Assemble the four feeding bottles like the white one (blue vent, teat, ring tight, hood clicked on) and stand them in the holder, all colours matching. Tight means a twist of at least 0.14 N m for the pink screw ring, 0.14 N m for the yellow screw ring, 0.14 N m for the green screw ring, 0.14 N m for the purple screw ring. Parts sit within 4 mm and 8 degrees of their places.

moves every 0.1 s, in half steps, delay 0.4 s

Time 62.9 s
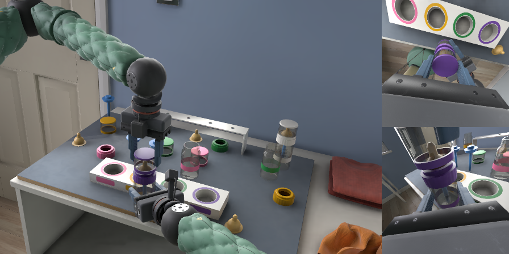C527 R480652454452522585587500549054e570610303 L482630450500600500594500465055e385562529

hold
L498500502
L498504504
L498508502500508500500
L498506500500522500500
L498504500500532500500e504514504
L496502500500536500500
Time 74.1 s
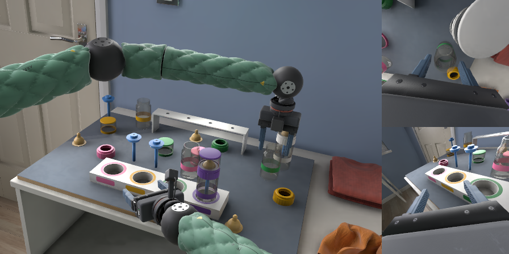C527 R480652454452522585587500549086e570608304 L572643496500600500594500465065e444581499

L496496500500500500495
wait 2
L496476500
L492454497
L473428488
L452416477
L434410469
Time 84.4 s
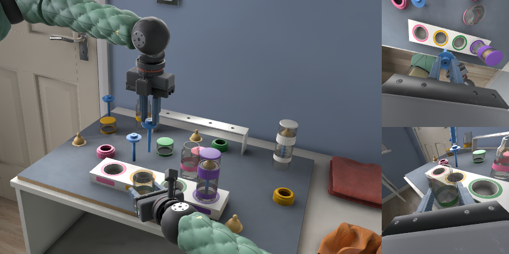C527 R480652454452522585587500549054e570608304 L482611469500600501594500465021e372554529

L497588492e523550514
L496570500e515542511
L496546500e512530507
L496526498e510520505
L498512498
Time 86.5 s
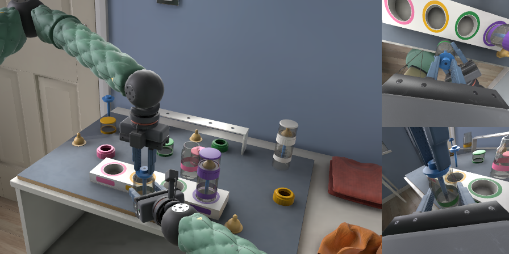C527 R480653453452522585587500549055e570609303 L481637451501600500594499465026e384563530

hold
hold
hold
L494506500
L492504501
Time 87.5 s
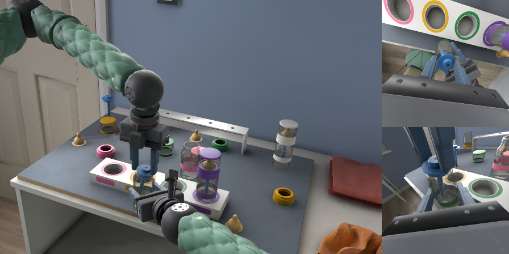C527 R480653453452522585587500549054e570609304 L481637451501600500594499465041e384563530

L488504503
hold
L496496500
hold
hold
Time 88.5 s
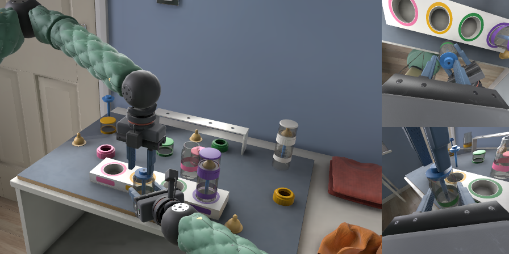C527 R480652453452522585587500549054e570609304 L479638452500600500594500465041e382563530

L500484500
hold
hold
hold
hold
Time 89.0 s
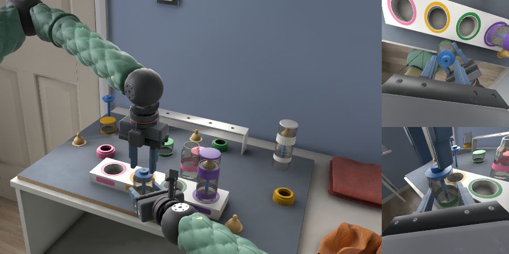C527 R480652454452522585587500549054e570609304 L480636451500600500594500465041e384561529

L510488495
L529482490500500500490
L563490482
L592504476e592508470
L606512471e603510463
L608514471e603516459
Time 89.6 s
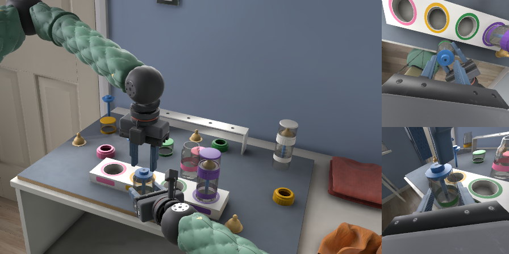C527 R480652454452522585587500549054e570609304 L481634451500600500594500465041e384561529

L606516471e599526459
L606520471e600526453
L606526471
L602532473
L594540476
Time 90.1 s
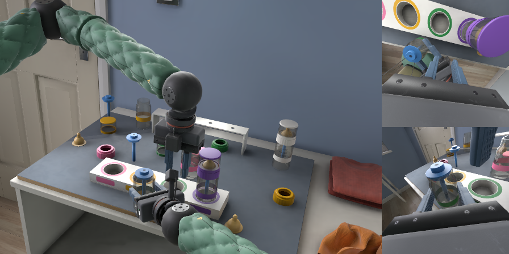C527 R480652454452522585587500549054e570609304 L502635446499600500594501465031e406561521

L579544481
L553544488
L524538494
L506524498
L498512500
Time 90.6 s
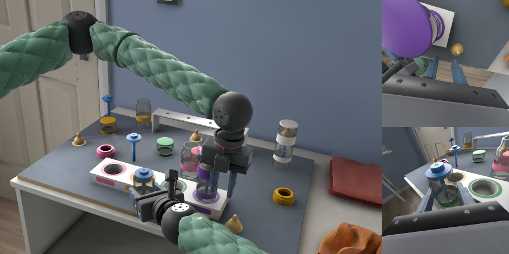C527 R480652454452522585587500549054e570609304 L532643439499600500594501465031e429568509

L498502500
hold
hold
L496498500
hold
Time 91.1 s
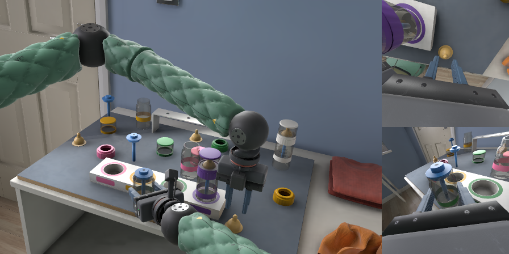C527 R480652454452522585587500549054e570608304 L539652437499600500594500465031e436574505

hold
L498510500
L498526500e508516497
L496532500e510522497
L498526500
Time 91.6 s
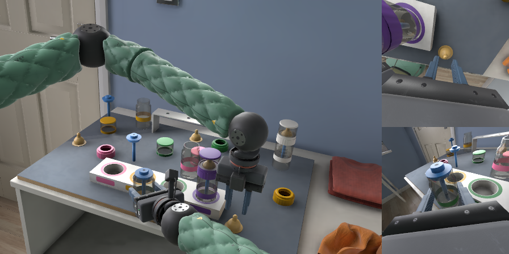C527 R480652454452522585587500549054e570608304 L540653437500600500594500465031e436574505

L498516500
L498508500
hold
hold
L496496500500500498477
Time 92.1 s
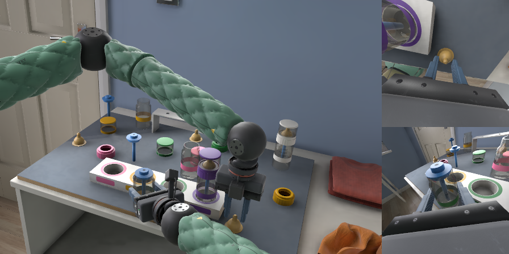C527 R480652454452522585587500549054e570608304 L539659437500600500594500465031e436576505

hold
L498496500500500500500
hold
hold
hold
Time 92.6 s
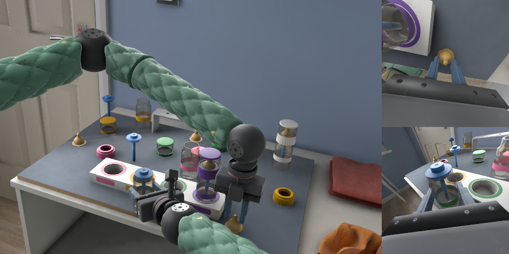C527 R480652454452522585587500549054e570608304 L539660437500600500594500465016e436577505

L494476502
L490452501
L482422505
L473402508
L463392509e467452512
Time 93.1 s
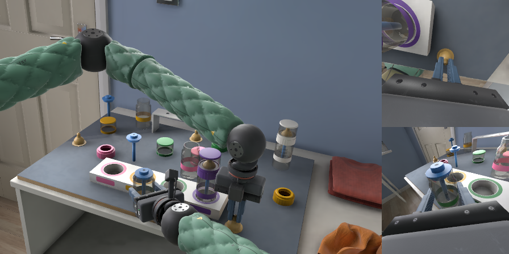C527 R480652454452522585587500549054e570608304 L540660437500600500594500465011e437577505

L455394509e463450511
L449396512e459450513
L443400514
L429418517
L412436522
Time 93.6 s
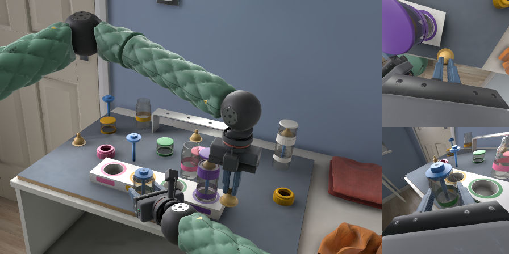C527 R480652454452522585587500549054e570608304 L533638439500600500594500465011e430567508

L400470525
L394494527e421500543
L388508528e415506544
L388512526e415512542
L394516525e417520540
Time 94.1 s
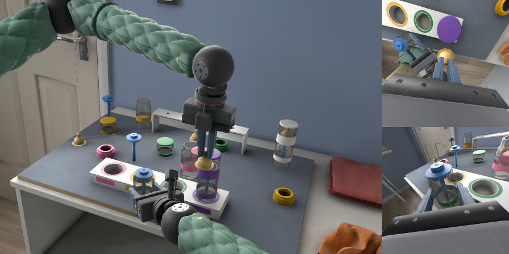C527 R480652454452522585587500549054e570609304 L515617443500600500594500465011e414554514

L408518522e428520533
L435520516
L461520509
L480518505
L492510501
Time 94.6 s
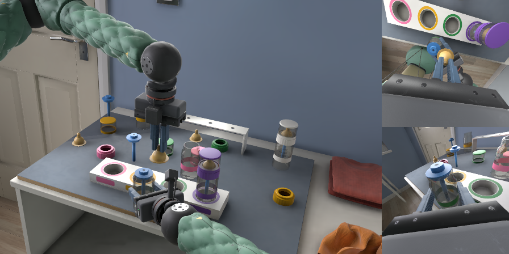C527 R480652454452522585587500549054e570609304 L488620449501600500594500465011e390554525

hold
L498500500
hold
hold
hold
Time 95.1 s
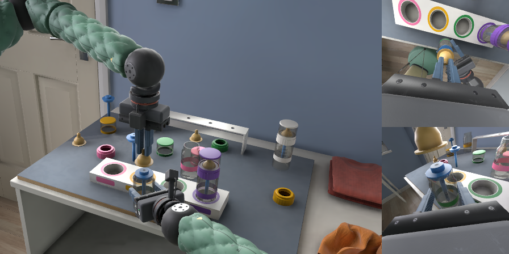C527 R480652454452522585587500549054e570609303 L481625451500600500594500465011e382557528

L498512500
L498526498
L496532500
L496526500
L496516500
L498508500500500500521
L498502500
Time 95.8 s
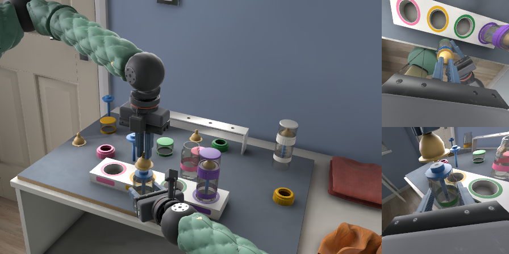C527 R480652454452522585587500549054e570609304 L481627451500600500594500465011e383559529

hold
hold
hold
hold
L500480502500496500500e500492498
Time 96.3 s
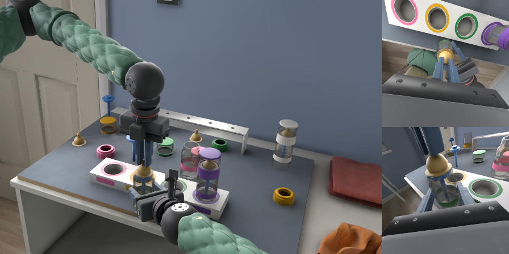C527 R480652454452522585587500549054e570609304 L481632451500600500594500465019e384562529

L503464508498488500540e494486498
L516464525494464500540e492492499
L531482544490440501540e492508505
L542496557486426501521e491514507
L548506561484418499500e491518507
L550510564486414497500e489520509
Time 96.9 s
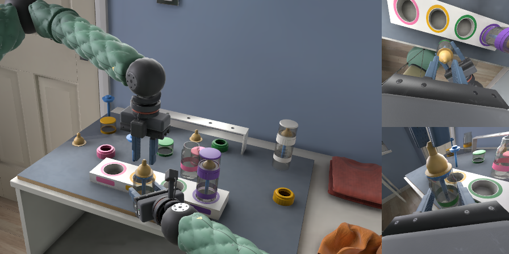C527 R480652454452522585587500549054e570609304 L481629452500600500595500469032e383559529

L548512561486418495500e489520509
L548510563489418491500
L550510566489416489500
L550512566491416487500
L551512568493416487500e500504502
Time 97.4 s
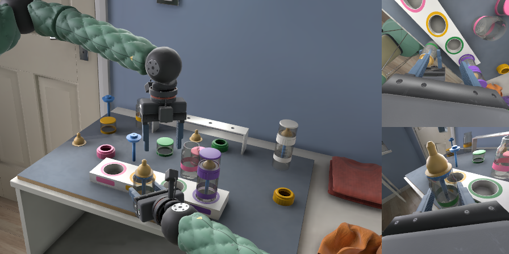C527 R480652454452522585587500549054e570609304 L492629466504599488594500533074e379561530

L549512568495418486500e508496497
L551512570497416484500e512494495
L549512570499416484500e521494493
L549510572501416484500e531490490
L547516573503416484500e543488485
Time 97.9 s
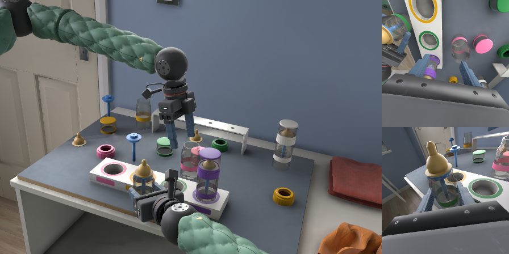C527 R480652454452522585587500549054e570609303 L506632483522597488546500589074e375563532

L547522573505416484500
L543524573509416487500
L543526575511416487500
L539528573513420489500e588506472
L537532571513424491500e594512468
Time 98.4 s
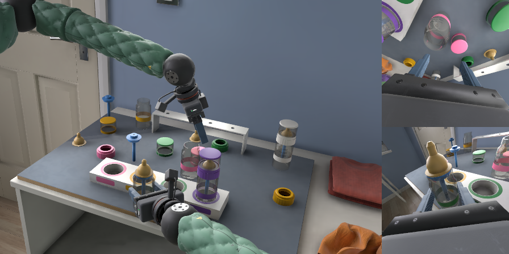C527 R480652454452522585587500549054e570609303 L519637503536593510472500596074e380559529

L532536562511438493500e588524472
L523542550508458497500
L513542539506478498500
L508534527
L503522514
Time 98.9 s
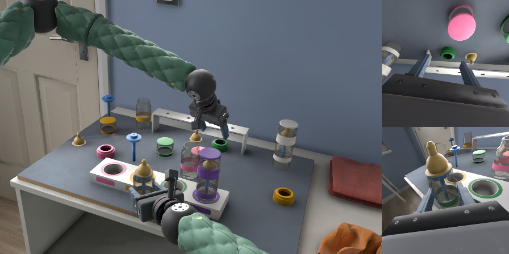C527 R480652454452522585587500549054e570609303 L530645522526587542415500552074e398557523

L500508506
L498500500
L498498500500500500500
L498498500
hold
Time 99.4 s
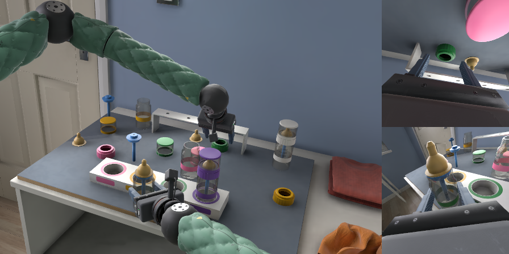C527 R480652454452522585587500549054e570609304 L534654531518585549406500535074e406563522

hold
hold
L501512508
L503528518
L504540524
L504534524
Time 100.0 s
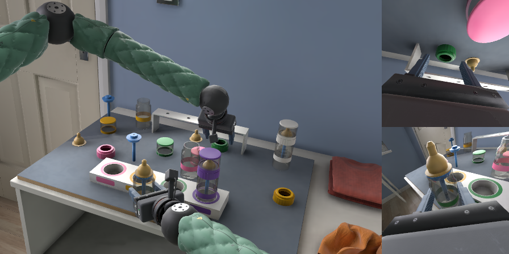C527 R480652454452522585587500549054e570609304 L535655532518585549406500535074e406564522

L503524516
L501510508
hold
hold
L496496500500500500480
